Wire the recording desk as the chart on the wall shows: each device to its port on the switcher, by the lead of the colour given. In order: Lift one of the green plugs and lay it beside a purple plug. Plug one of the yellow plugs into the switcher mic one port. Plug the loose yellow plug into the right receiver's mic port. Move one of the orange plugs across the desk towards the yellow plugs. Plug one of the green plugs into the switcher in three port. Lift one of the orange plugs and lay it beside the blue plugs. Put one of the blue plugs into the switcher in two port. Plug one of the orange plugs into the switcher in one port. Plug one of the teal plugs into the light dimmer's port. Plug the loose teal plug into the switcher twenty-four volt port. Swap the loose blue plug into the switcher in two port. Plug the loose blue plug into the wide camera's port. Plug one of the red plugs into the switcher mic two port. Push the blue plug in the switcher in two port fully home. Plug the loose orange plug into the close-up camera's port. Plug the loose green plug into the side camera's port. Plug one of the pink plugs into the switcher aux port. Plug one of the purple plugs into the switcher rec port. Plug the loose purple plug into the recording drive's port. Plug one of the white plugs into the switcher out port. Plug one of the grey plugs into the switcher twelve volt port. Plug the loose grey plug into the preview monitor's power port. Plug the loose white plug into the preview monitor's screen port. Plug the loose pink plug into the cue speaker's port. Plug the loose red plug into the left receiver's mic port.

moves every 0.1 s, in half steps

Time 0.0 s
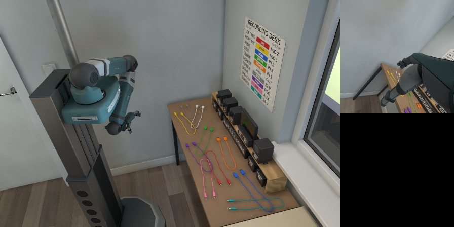C537 R419748557516588545539452579096t515488623i521606624m504606625e427651565

hold
Rm500498500
Ri498500500m500481499
Ri496500500m500456485
Ri495500500m501445462
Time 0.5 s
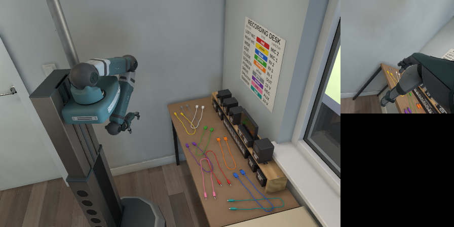C537 R419748557516588545539452579086t515488623i518605624m504572617e427651565

Rm502459456
Ri498500500m502482469
Rm501496487
Rm500499494
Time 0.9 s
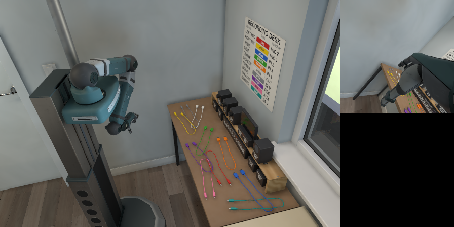C537 R419748557516588545539452579072t515488623i516605624m506544579e427651565

Rm500500495
R509502515
R520504539
R538506562500504500500
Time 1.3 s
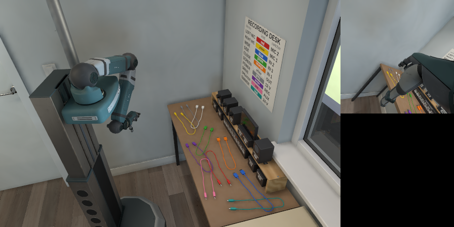C537 R422749562517588545539452579072t515488623i516605624m506544574e428649566

R557508575498508502500t500501500i500499500
R576508563494514502500t500512501i499489501
R594506536490522505500t500512501i500488501
R607504505486528507500t500515501i500485501
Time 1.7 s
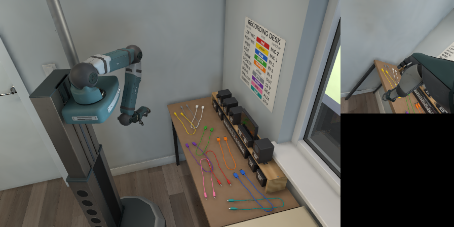C537 R439751573519590539550457575055t515499624i515594625m506544574e436638564

R611502485487530509500t500513500i500486500
R605502478487528509500t500513500i500487500
R597502476487526509500t500513500i500488500
R581502479491522509500t500512500i500488500
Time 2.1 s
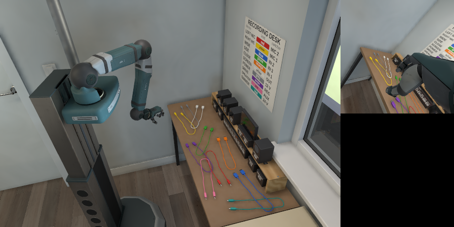C537 R460752569519595526567468567031t515514624i515578625m506544574e451628555

R561502484492516506500t500510500i500490500
R537500490t500508500i500495500
Rt500502500i500497500
Rt500503500
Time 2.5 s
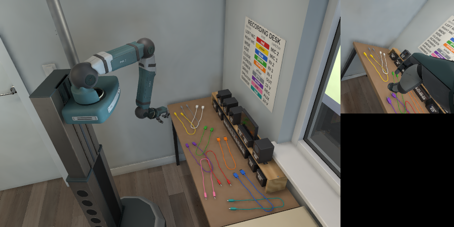C537 R466752567519596523571471564020t515523624i515570625m506544574e455625550

R502500498500500500500t500505499i500493499m500500499
Rt500501500i500499500m500500501
Rt500507499i500493499m500500499 B505500497
Rt500499500i500503500m500500501 B518500490
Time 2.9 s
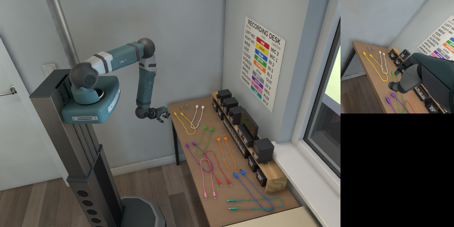C537 R468752566519596522571471564012t515527624i516565625m506544574e456625550

B533499481
B542499475
R506502497 B541499477
B530500484
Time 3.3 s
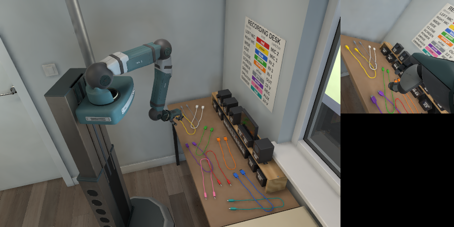C537 R490753558520596521576471559017t515525624i516569625m506544575e475625543

B514500494
B508500509
B515500526
R502500502 B527501544
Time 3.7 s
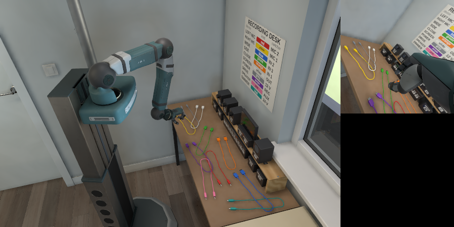C537 R491752561520596522573471562017t515525624i516570625m506544575e480625544

B536502557
B541502565
B543503568
B542503568
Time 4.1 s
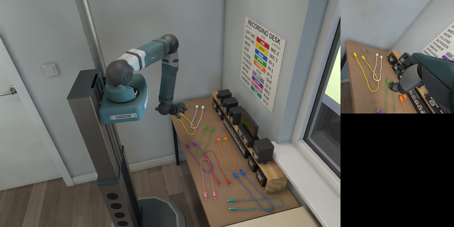C537 R493752577515596526559471575017t515525624i516570625m506544575e485625557

B538502560
B531502547
B521501534
B510500516
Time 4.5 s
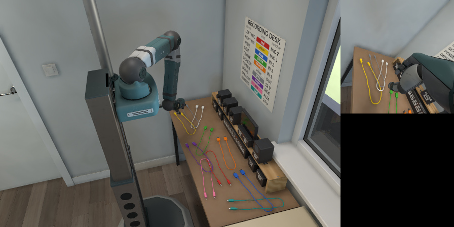C537 R493752588511596527549471582017t515525624i516570625m506544575e487625568

R499498498
hold
R500500498
hold
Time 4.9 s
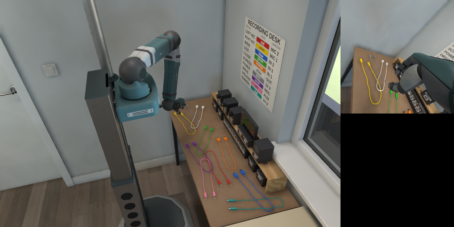C537 R493752587511596527550471582017t515525624i516570625m506544575e488625568

hold
hold
hold
R500506500
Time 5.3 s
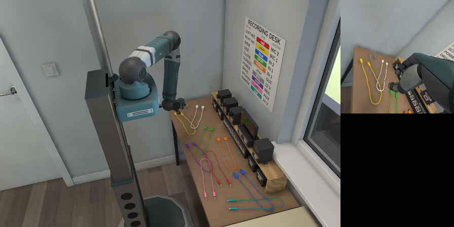C537 R493752587511596527550471582017t515525624i516570625m506544575e488625568

R500516500e500518498
R500530500e500530500
R500544498e500544500
R500548498e500548500
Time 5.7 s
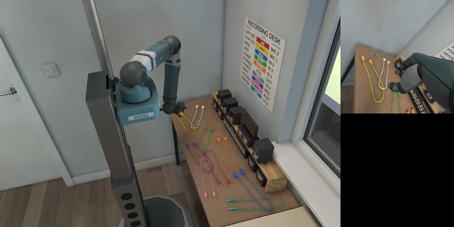C537 R493760587511596527550471582017t515525624i516570625m506544575e488631568

R500546500e500546500
R500546500e500546500
R500544500e500544500
R500540500e500540500
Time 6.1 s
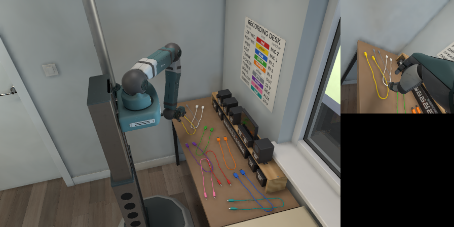C537 R493769587511596527549471582017t515525624i516570625m506544575e488641568

R500536500e500536500
R500534500e500534500
R500532500e500532500
R500530500e502532500
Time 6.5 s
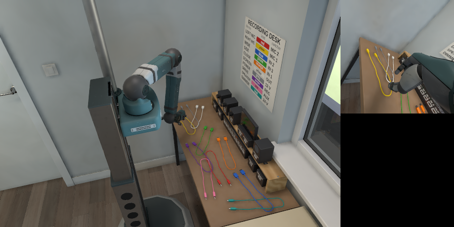C537 R493777587511596527549471582017t515525624i516570625m506544575e488649568

R500530498e500532500
R500530498e500530500
R500530500e500530500
R500530500e502530500
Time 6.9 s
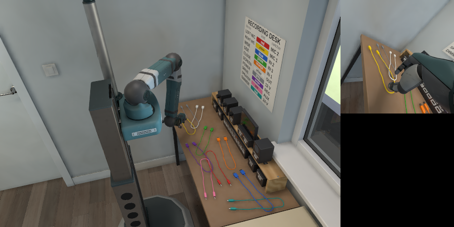C537 R493783587511596527549471582017t515525624i516570625m506544575e488655568

R500522500e502524500
R502510500e502512500
hold
hold
hold
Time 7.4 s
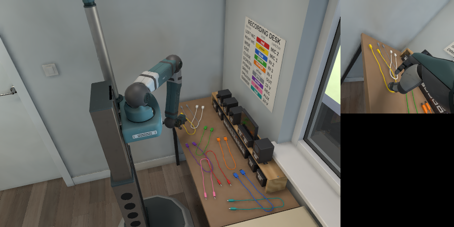C537 R493785587511596527550471582017t515525624i516570625m506544575e488658568

R517498496503510507500t500499500i499501500
R536494494505520512500
R549492491507526516500t500499500
R556494491508528516500
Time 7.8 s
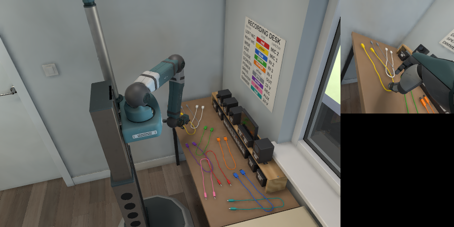C537 R499784586508595529561473574018t515524624i515570625m506544575e492656565

R558496491510530517500
R560498491510530517500
R560498489510530517500
R560500489510530517500
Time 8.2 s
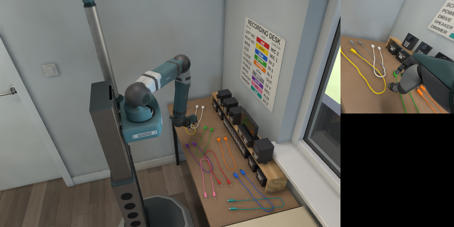C537 R511783585503594535579476557018t515524624i515570625m506544575e500655560

R560500488510530517500
R560500488510530517500
R562500488512530517500
R560502488513530515500
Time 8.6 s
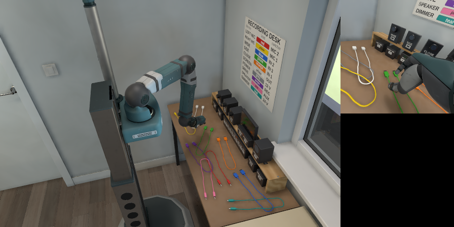C537 R523783583499590543592484536018t515524624i515570625m506544575e506654555

R562504488513528515500
R563506486513528515500
R563508486513530515500
R563514486515528516500
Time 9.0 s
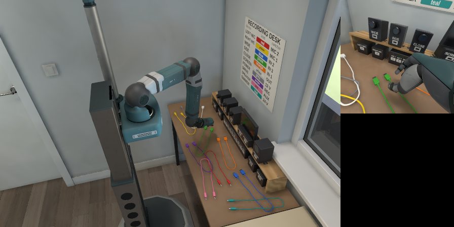C537 R535784582499586551598491518018t515524624i515570625m506544575e511655549

R558528489513526513500
R550542489512522511500
R529544490507514506500
R512536493
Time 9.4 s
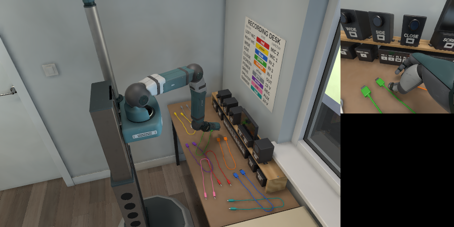C537 R546792580500581559600500499018t515524624i515570625m506544575e514663545

R503520497
hold
R500502498
hold
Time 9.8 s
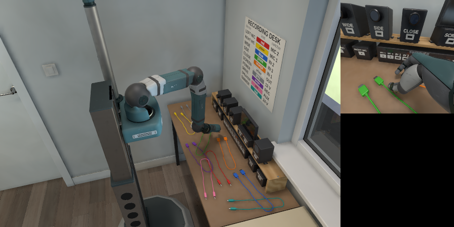C537 R546795580501581559600500499018t515524624i515570625m506544575e514666545

hold
hold
hold
R503508515502498500500t500502500i500499500m500500499
R503518531504498501500t501506499i501495499m500500498
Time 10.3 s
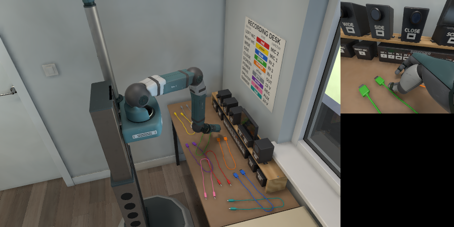C537 R546796582500580560600500499017t515525624i515570625m506544574e514667545

R503524538506498501500t500502500i500499500m500500499
R504524536506498499500t500498501i500501501m500500501
R506522536506498499500
R504522534504498499500m500500501
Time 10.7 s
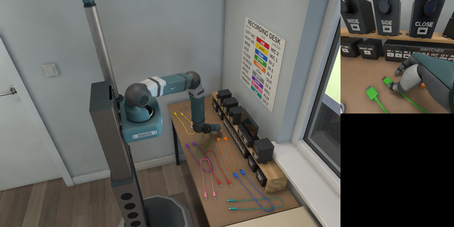C537 R547801590499578563600500501018t515524625i515570626m506544574e511674547

R504522528504498501500t500499500
R502524519
R502528509
R503530503500500500500t494497500
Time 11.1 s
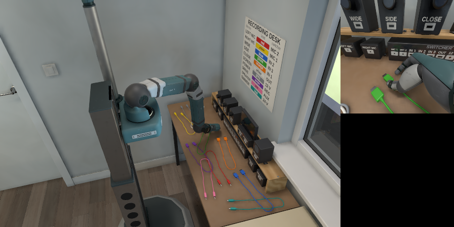C537 R547803594499576564600501501015t522527623i515570626m506544574e509678548

R504526499t491496501
R507524497t491499501i500494499
Rt498503500i499497500
Ri499497500
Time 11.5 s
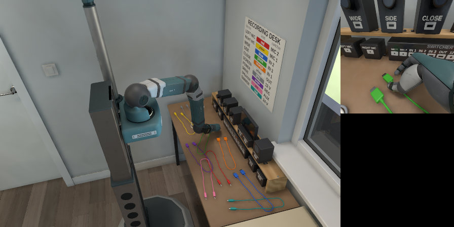C537 R548804594500576565600500501017t518524624i516566625m506544574e509679548

Rt498505500
Ri499497500
Rt497505500
Rt497506500i499497501
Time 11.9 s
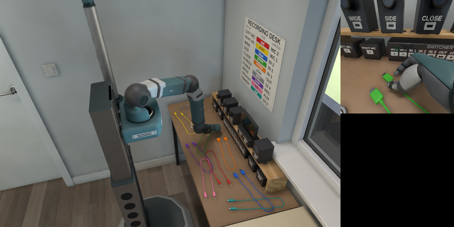C537 R548804594500576565600499501014t519525625i516564625m506544574e509680548

Ri499502500
Rt497507499
Rt496507499
Ri498502500
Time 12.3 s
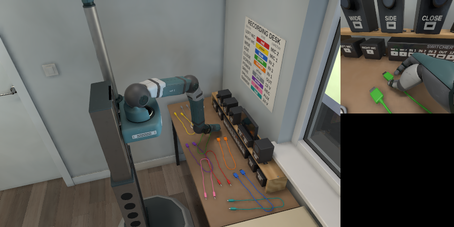C537 R548804594500576565600499501010t519530625i517566625m506544574e509680548

Rt496506500i498503501
Rt496506500
Rt496507499
Rt496508499
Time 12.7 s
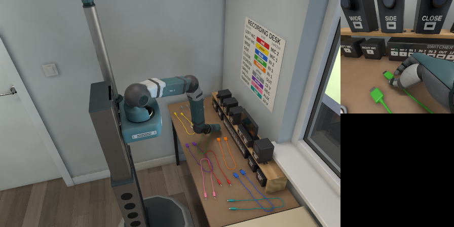C537 R548804594500576565600499501006t519534625i517565625m506544574e509680548

Rt496508499
hold
Rt496506499
Rt496506498i499498500
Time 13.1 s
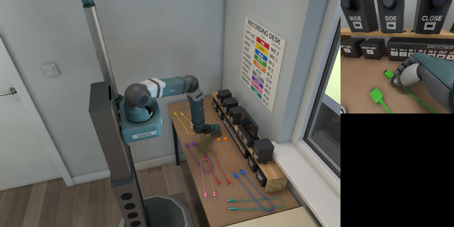C537 R548804594500576565600499501001t520539625i517565625m506544574e509680548

Rt497512496i500491498m500500497
Rt498518492i501485495
Rt498518492i501484495m500500497
Rm500500497
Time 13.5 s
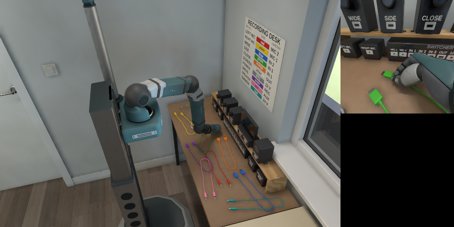C537 R549804594500576565600498501000t518545623i517562624m506544571e509680547

Rm500500497
Rm500500497
Rt500512495m500500497
hold
Rm500500497
hold
Rm500500498
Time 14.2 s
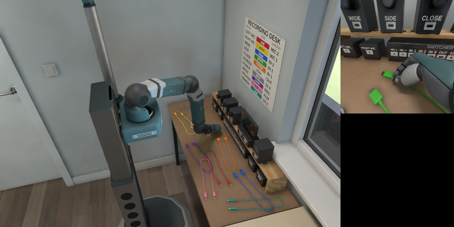C537 R549804594501576565600498501000t517546623i517562624m506544565e509680547

Rt499504497i500491497m500500501
Rt498490501i499500500m500500506
Rt498480502i499506501m500499508
Rt498478502i498508501m500498505
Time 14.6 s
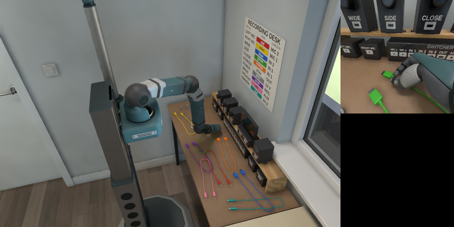C537 R549804594501576565600498501000t518540622i517562624m507543570e509680547

Rt496479502i497509502m500499503
Rt495482502i497509502m500501502
Rt494485501i496510502
R493516494
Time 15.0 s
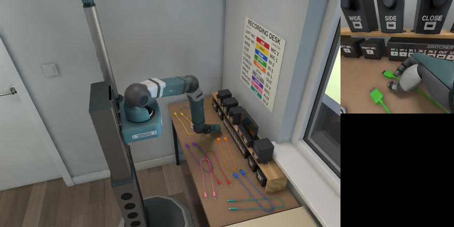C537 R548804594500576565600499501016t518523624i516565624m507543574e509680548

R489504487t493490501i496511502
R481490477i496511501
R475480465498502501500t496498500i498504500
R472470463t501509499i502492499m500500499
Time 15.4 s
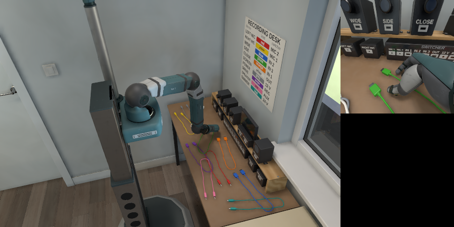C537 R544801589500577564600500500028t512516625i514574626m507543574e510676548

R472474469t503516498i503485497m500500497
R478482478t502506500i501497500m500500501
R488492489t501504499i500497499m500500501
Rt500497501i499505501m500500502
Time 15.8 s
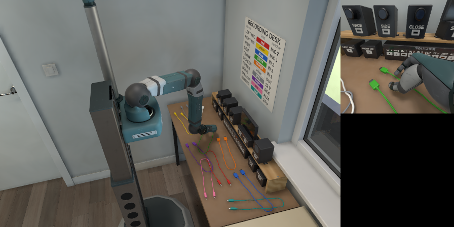C537 R541797585500577564600500500013t515526624i516565625m507543574e511671548

hold
R500500500
hold
Ri500501500
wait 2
R496490499510504500500i500501500
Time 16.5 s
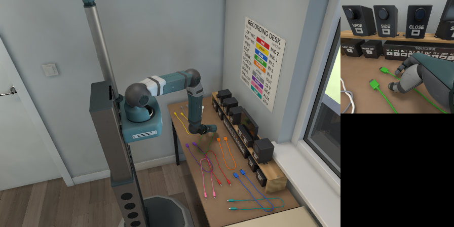C537 R541797585500577564600500500018t515524625i515569625m507543574e511671548

R494478501519508498500
R494476501519508498500
R496480501516506500500
R498488500510504500500
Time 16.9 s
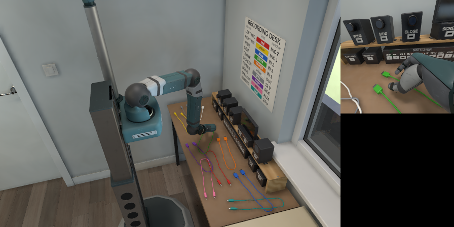C537 R540792585504569573600500494018t515524625i515570625m507543574e511671548

hold
R500500500
hold
hold
R500508500e500510500
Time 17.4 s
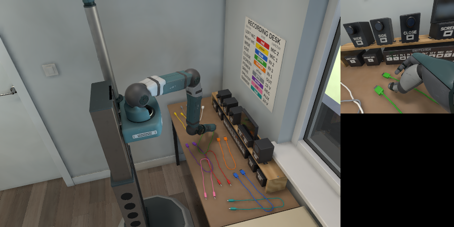C537 R540792586505567574600500494018t515524625i515570625m507543574e510671548

R500518500e500520500
R500522500e500524500
R500514500
hold
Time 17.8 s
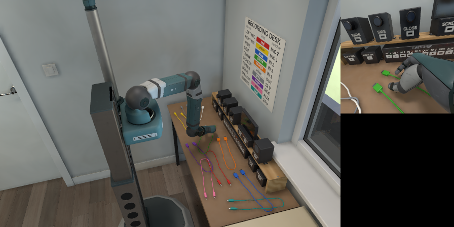C537 R540795586505567574600500494018t515524625i515570625m507543574e510674548

hold
R498504500511504498500
R496508501519506498500
R494508501521506499500
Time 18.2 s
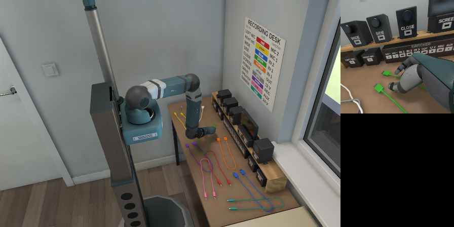C537 R539796586508561579600500491018t515524625i515570625m507543574e510678548

R496506501516506500500
R498504500510504500500
hold
hold
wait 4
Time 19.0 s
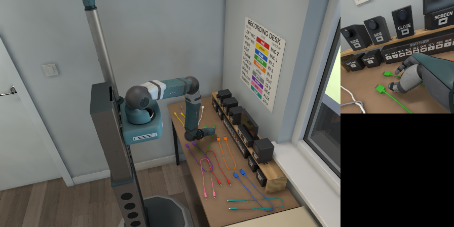C537 R539797586509556582599500488018t515524625i515570625m507543574e509682548

R497508520500496500500
R495516538500492500500
R495522546500492500500
R495520546500492500500
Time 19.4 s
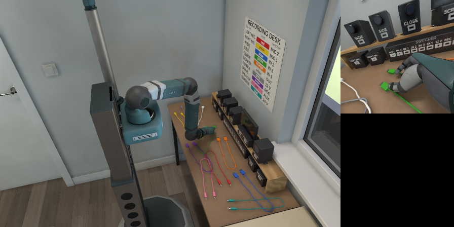C537 R538799593506556583600500492018t515524625i515570625m507543574e506685550

R495520538500494500500
R497520530500494500500
R498522516
R501520506
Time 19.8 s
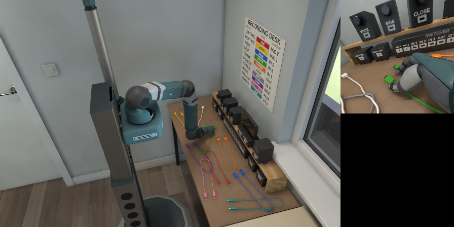C537 R537804599503556583600500496018t516524625i515570625m507543574e503689551

R500514500
Rt498506500i499497501
hold
Ri499496500
